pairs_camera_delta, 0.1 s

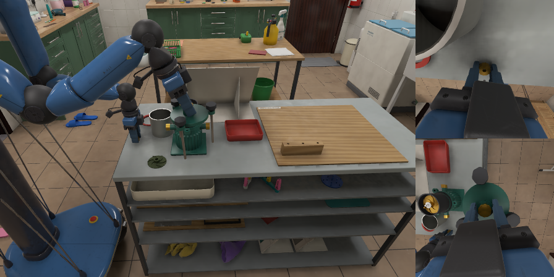R -55 -89 737, 39 68 62, 24 58 -78, 36. L -321 -4 1135, 1 80 59, -6 59 -80, 27. Base. Camera 682, -1 -80 -59

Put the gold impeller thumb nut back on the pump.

R: position x=-1 y=-2 z=-1 rotation rx=+0.0 ry=+0.1 rz=-0.1 grip=-36 | L: position x=+0 y=-21 z=-16 grip=-27 | base forward=+0 left=+0 turn_left=+0.0
